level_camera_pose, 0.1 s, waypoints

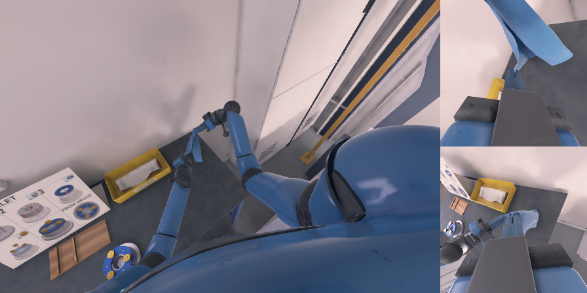R -114 619 553, -74 67 6, 31 26 91, 2. L -212 761 475, -22 45 86, 52 81 -29, 2. Base. Camera 906, 0 81 58, 100 0 0
R472655388426567506531526591002 L447690369478545586552581471002 B500500500

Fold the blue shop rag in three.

R473654388428569508527516595002 L446688366477548585551580468000 B499500500
